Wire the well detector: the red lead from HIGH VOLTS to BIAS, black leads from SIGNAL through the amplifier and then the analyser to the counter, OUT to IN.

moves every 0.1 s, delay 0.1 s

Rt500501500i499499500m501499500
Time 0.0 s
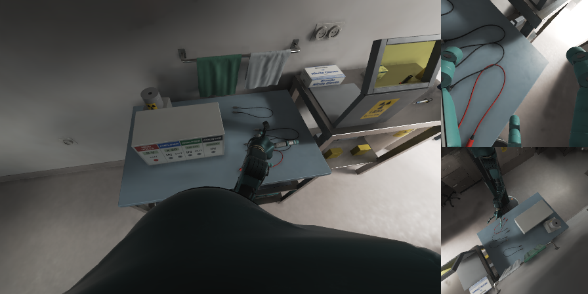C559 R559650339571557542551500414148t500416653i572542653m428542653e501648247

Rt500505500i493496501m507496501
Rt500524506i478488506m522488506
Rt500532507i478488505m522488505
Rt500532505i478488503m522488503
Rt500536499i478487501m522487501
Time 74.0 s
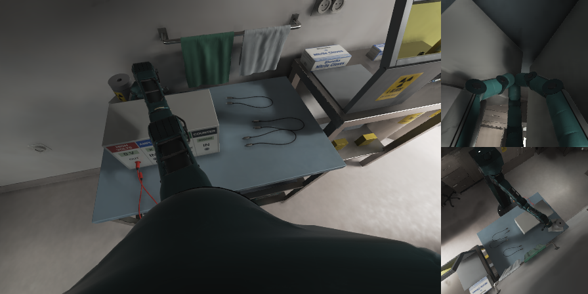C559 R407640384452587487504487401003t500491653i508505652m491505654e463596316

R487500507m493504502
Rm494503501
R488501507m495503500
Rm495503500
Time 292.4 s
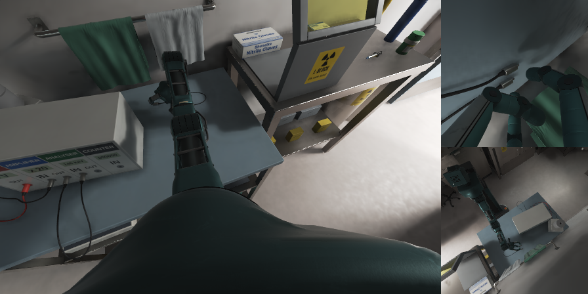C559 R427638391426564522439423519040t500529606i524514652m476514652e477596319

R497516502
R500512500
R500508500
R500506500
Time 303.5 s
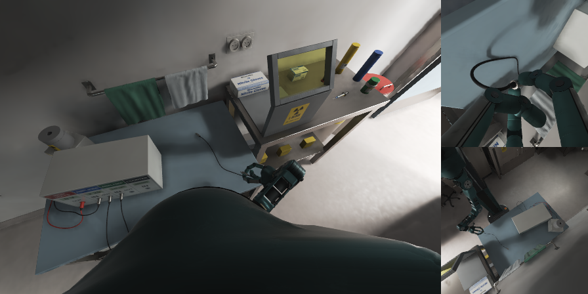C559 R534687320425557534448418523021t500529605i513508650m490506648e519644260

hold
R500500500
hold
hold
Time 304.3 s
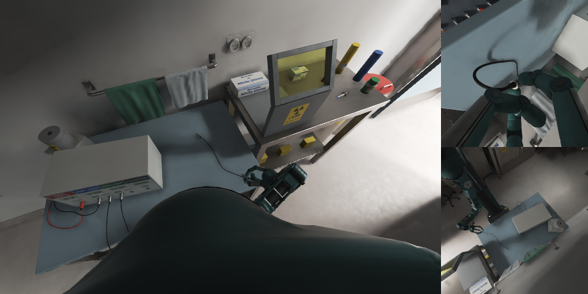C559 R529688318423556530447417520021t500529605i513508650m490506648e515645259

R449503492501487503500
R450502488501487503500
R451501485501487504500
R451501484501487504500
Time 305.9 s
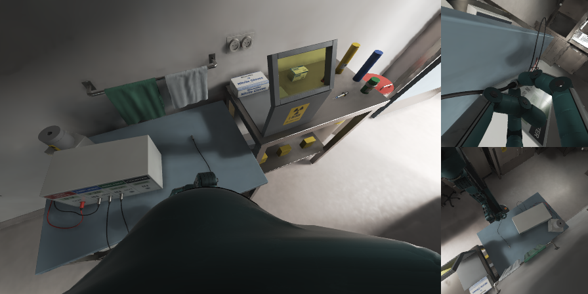C559 R444687284418551475451414485021t500529605i513508650m490506648e503647233

R455494475500495499500
R454493477500498498500
R454493479501500497500
R457492479501503496500
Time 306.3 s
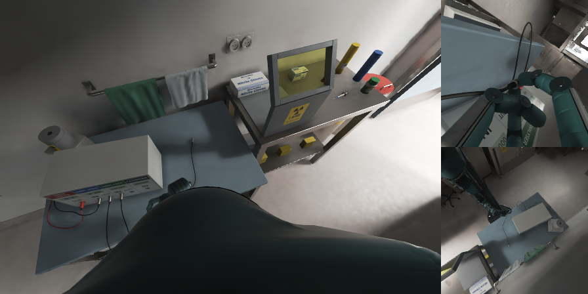C559 R422685271421554470449416481021t500529605i513508650m490506648e504648238

R464492480501506497500
R477494488500511497500
R489496498499516497500
R495497504498518498500
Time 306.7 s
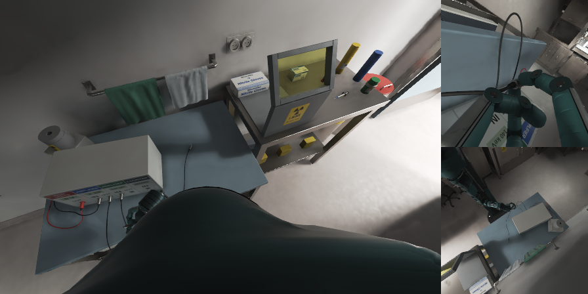C559 R412682265421558480443419488021t500529605i513508650m490506648e503648241

R496498505498518498500
R495497506498518498500
R494497507499518498500
R494497508499518498500
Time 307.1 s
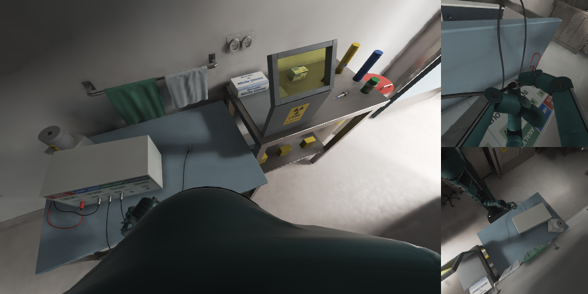C559 R409681268420561501440421506021t500529605i513508650m490506648e503648242

R495497508498518499500
R495498508498518499500
R495498508499518499500
R494498508499519499500
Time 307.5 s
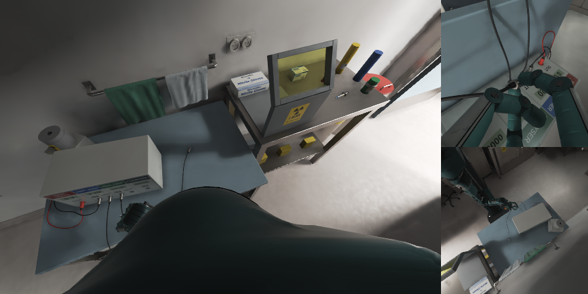C559 R407680273426563524443422526021t500529605i513508650m490506648e500648243

R494499508499519500500
R495499509499518500500
R495499509498518499500
R494500508498518499500
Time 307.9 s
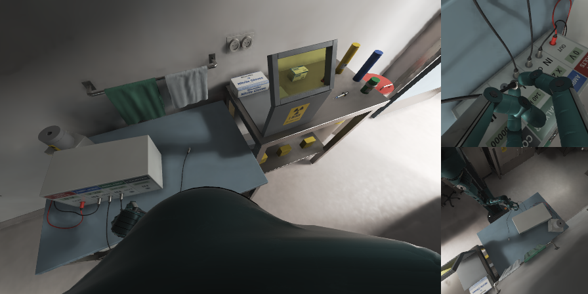C559 R405680277436564542452424543021t500529605i513508650m490506648e495648245

R494501508499518499500
R495501508500518499500
R495502508500518499500
R495503507500518498500
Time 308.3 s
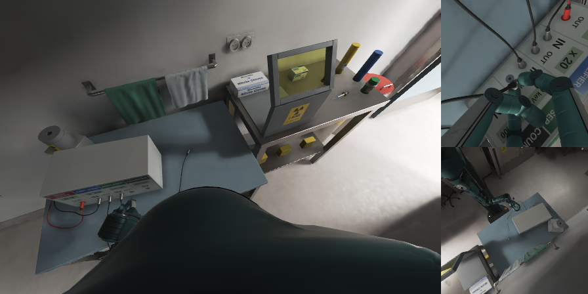C559 R403680281449565556463424554021t500529605i513508650m490506648e488647246

R495503508500518498500
R496503508501518498500
R496504508502518498500
R497505508503518497500
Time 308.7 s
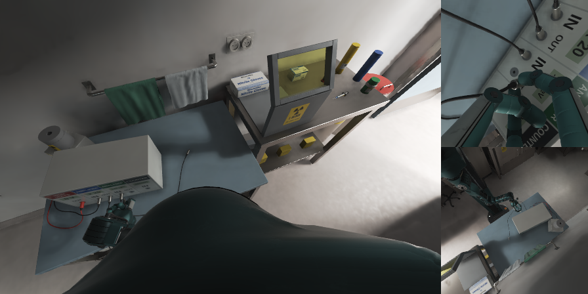C559 R402682284468566568477425562021t500529605i513508650m490506648e478645246

R498505507503516497500
R499503505501510498500
hold
hold
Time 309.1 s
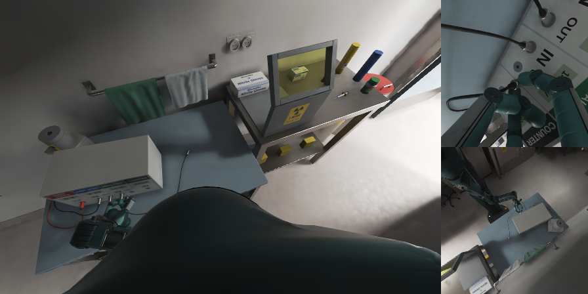C559 R401684287484564575486424563021t500529605i513508650m490506648e473643247

hold
hold
R500507501501499500500
R500514502502498500500
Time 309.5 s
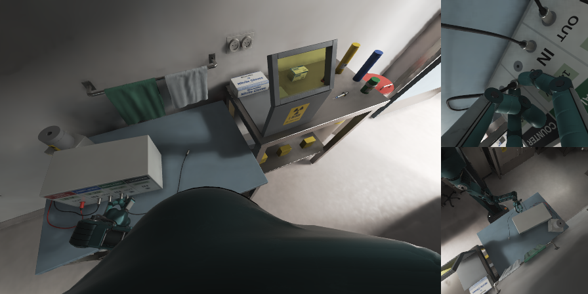C559 R401684287484564575486424563021t500529605i513508650m490506648e473644247

R500516504503497501500
R500514506502497501500
R500512508502498501500
R499509508501498501500
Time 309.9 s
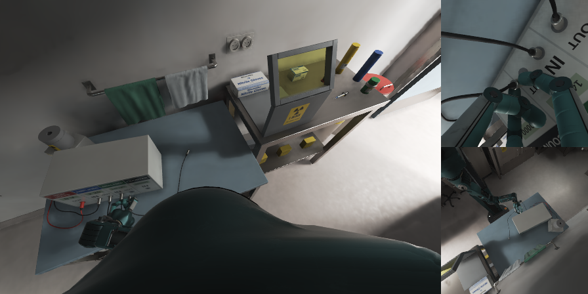C559 R401690290481562576485421560021t500529605i513508650m490506648e475644247

R499507506
R499504503501499500500
hold
R500500500
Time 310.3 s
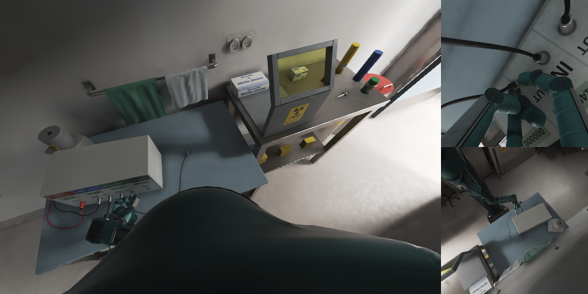C559 R401693292479560577484420558021t500529605i513508650m490506648e475644247

hold
hold
R500500502499501500500
R500499504498502500500
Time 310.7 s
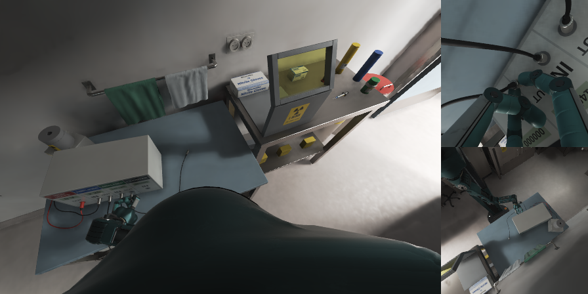C559 R401693292479561577484421559021t500529605i513508650m490506648e475644247

R499499505
R499500505
R499500504
R499499504
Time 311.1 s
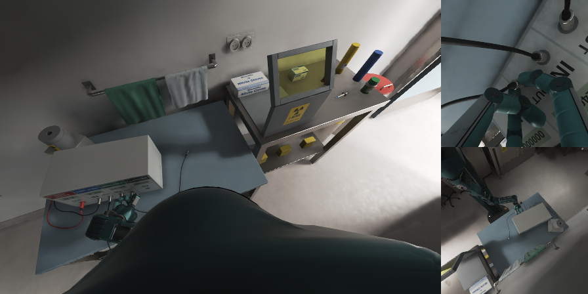C559 R400693294480562576485421560021t500529605i513508650m490506648e474644248

hold
R498500503
R498501503
R499501504
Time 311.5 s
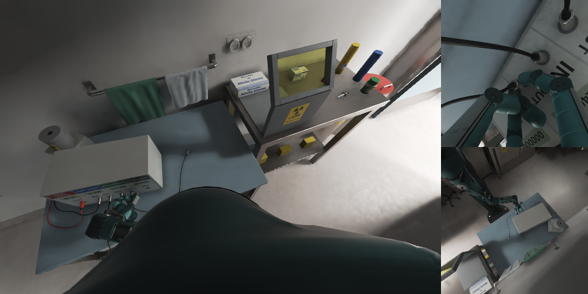C559 R400693294481562576485421560021t500529605i513508650m489506648e473644249

hold
R500499503
R499499504
hold
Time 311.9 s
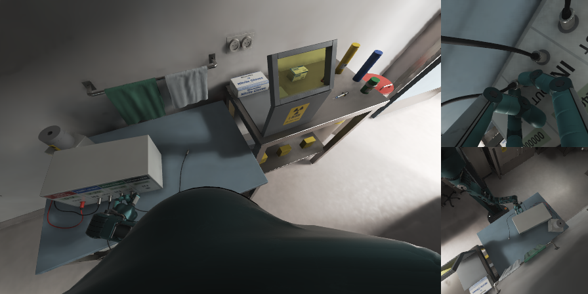C559 R400693295480562576485421560021t500529605i513508650m490506648e474644249

R499500504
R499500504
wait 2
R499499505
hold
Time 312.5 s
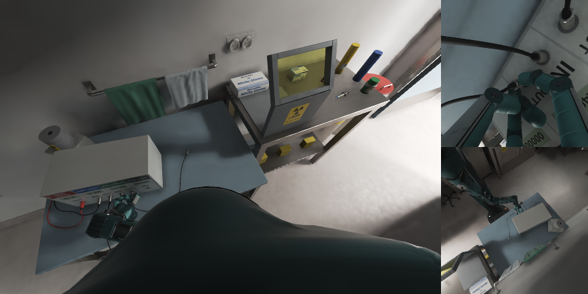C559 R400693295480562576485421560021t500529605i513508650m490506648e473644249

R498500505
R498501505
hold
R498500506
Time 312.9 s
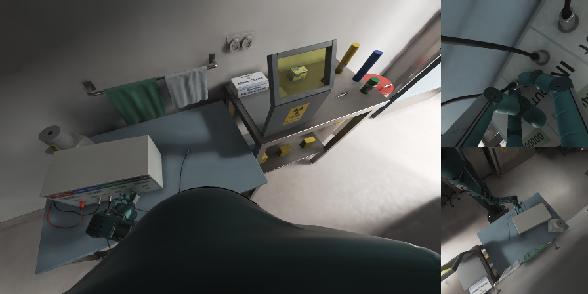C559 R400693295480562576485421560021t500529605i513508650m490506648e473644249

hold
hold
hold
hold
R499499505
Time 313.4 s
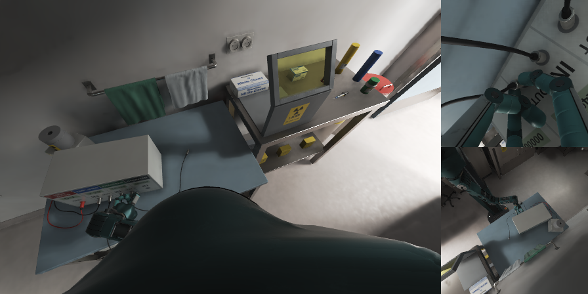C559 R400693296480562576485421560021t500529605i513507650m489506648e473644249

R499499506
R498500506
R498500506
R498500506
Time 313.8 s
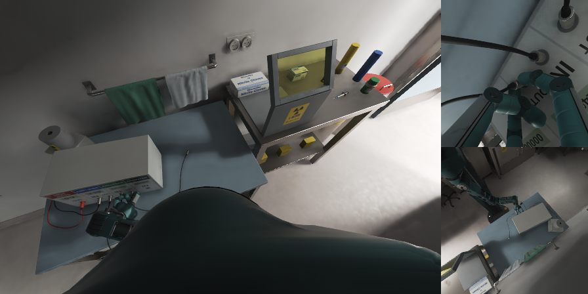C559 R400693296481562576485421560021t500529605i513507650m489506648e473644249

R498500507
hold
hold
hold
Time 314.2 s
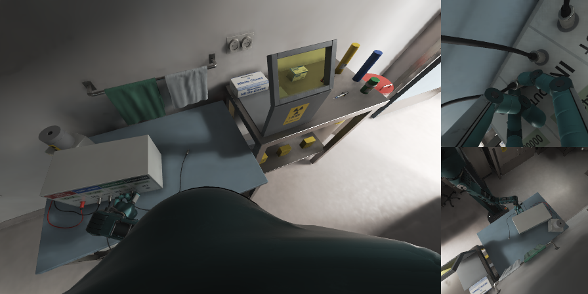C559 R400693297481562576485421560021t500529605i513508650m489506648e473643250

R500500503
R500500500
R501500500
hold
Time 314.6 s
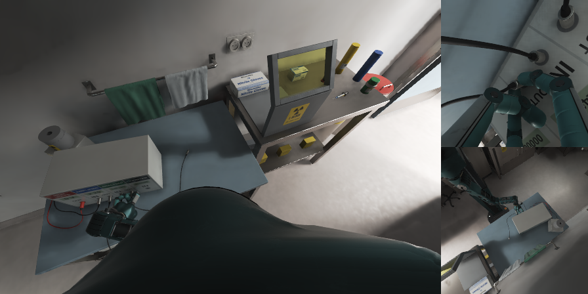C559 R400693296480562576485421560021t500529605i513508650m489506648e473644249

hold
Rt500500502i509505499m491505498
hold
Ri509505498
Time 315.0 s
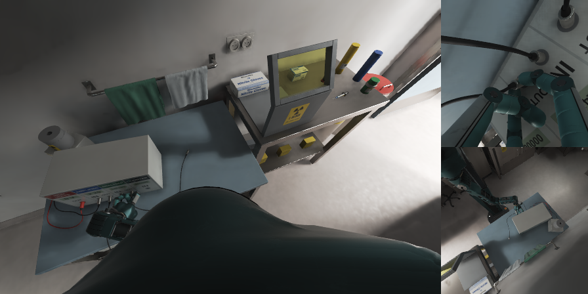C559 R400693296480562576485421560028t500529606i517510649m485508646e473644249

Rt500500498i507504500m490506501
Ri500500503m496502504
Ri497498503m501499503
Ri496498503m505497503
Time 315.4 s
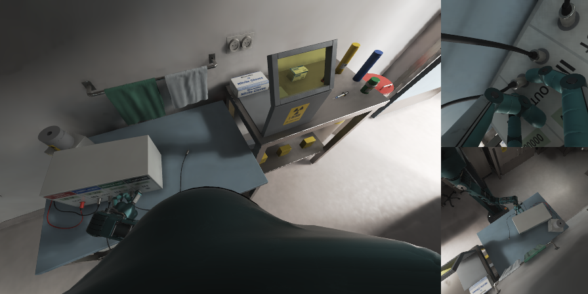C559 R400693296480562576485421560037t500529604i522513651m478513649e473644249

Rt500500501m503498503
hold
Rt500500502m500500502
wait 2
R502484494
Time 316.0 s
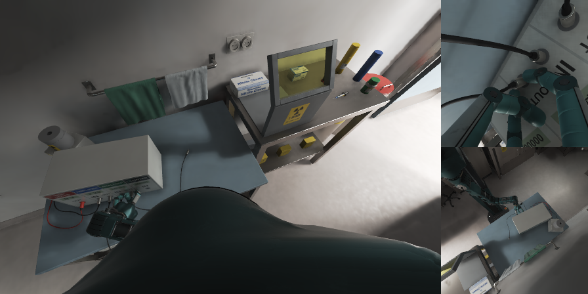C559 R400693296480562576485421560033t500530606i519511652m481511652e473644249

R507471488500500499500
R524480489502499496500
R541496493503499494500
R549505499504500493500
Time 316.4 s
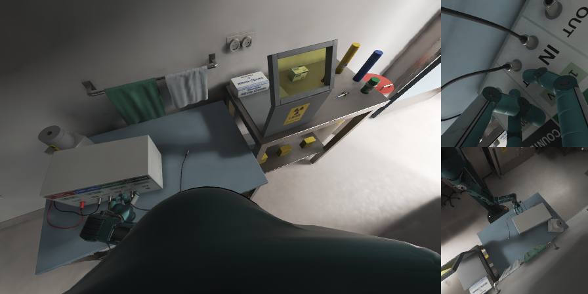C559 R410686292482561577480421558033t500530606i519511652m481511652e481646247

R550507504503501493500
R549507509502503493500
R548507513502505494500
R547506516501507495500
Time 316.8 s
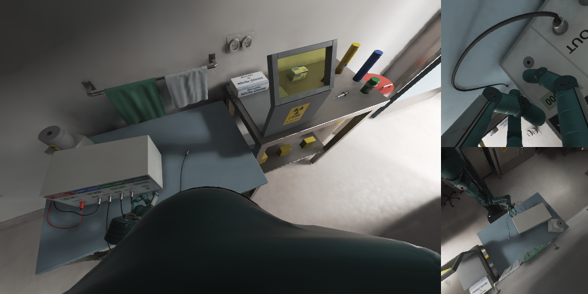C559 R432689295491559580475421556033t500530606i519511652m481511652e496648244

R546506518500508496500
R545507521499509498500
R543508525498511499500
R538510530497513501500
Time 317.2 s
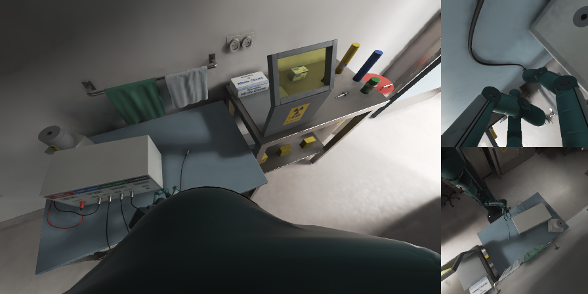C559 R452692305504561579480423561032t500529607i519511652m481511652e505648241

R531511536497513503500
R522511542498512505500
R514510546499510506500
R506507549499507506500
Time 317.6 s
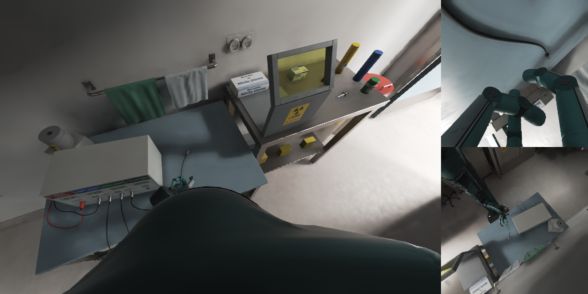C559 R463697323513565575496425566033t500530606i519511652m481511652e500648243

R498503550500505506500
R491500548501502505500
R486497544501499504500
R484495536501497504500
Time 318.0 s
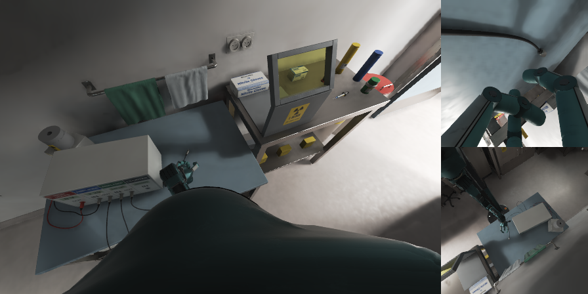C559 R461697342512565575504425565032t500529607i519511652m481511652e490646257

R484494527501497503500
R486495519501497502500
R489496514501497501500
R494497508
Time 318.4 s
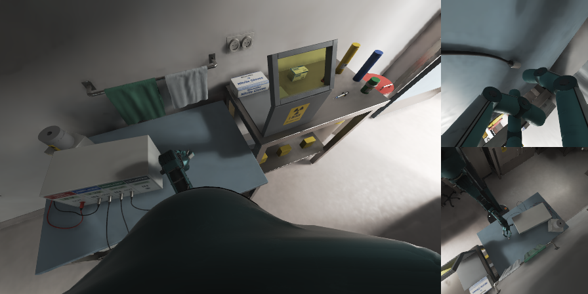C559 R454695353506565576504424565033t500530606i519511652m481511652e486644265

hold
hold
R500500499
R500501500
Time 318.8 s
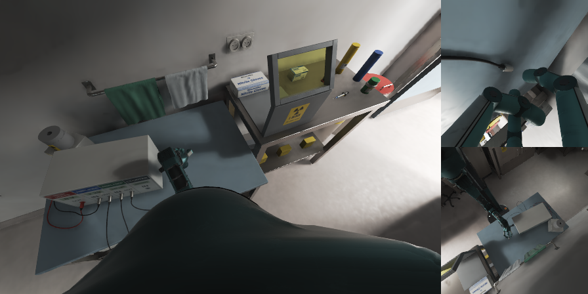C559 R453695354505565576504424564032t500530606i519511652m481511652e485644266

R501505503
R503510507
R503512508500499500500
R503512508
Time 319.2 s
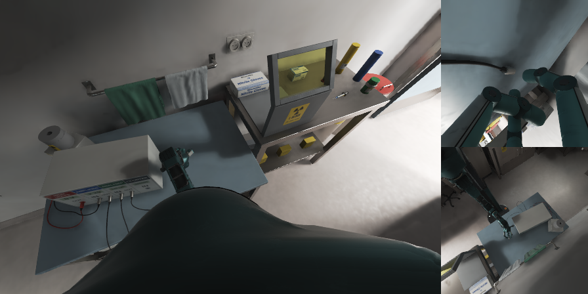C559 R454698357505565576504424564033t500530607i519511652m481511652e485643267

R502513505
R500513501
R500511500
R500508500
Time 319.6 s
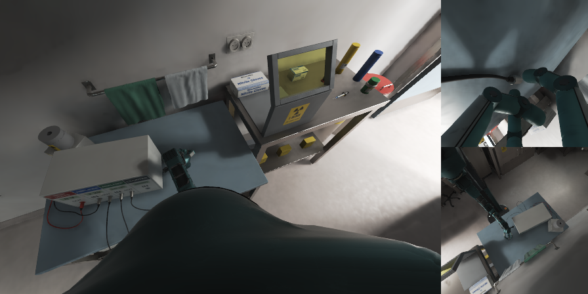C559 R454704358505564576503424564033t500530606i519511652m481511652e485643269

R500505500
R500503499
R500502500
hold
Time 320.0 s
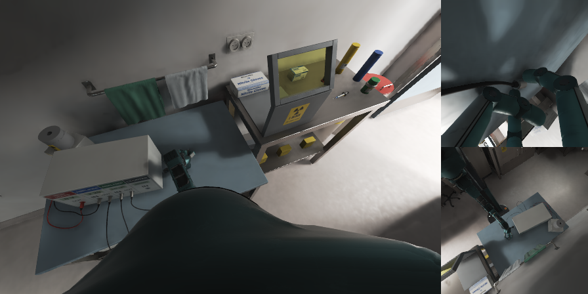C559 R454705358505564576503423564032t500529607i519511652m481511652e484643269

Ri499500501
hold
Ri491495501m509495500
Ri499500500m518489490
Ri488493497m518489489
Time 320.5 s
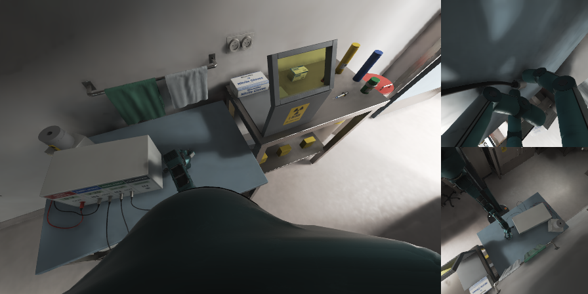C559 R454705358504564577504423564028t500530606i517510654m484509653e484643269

Ri481489489m518490488
Ri482489489m517490487
hold
Ri483490490
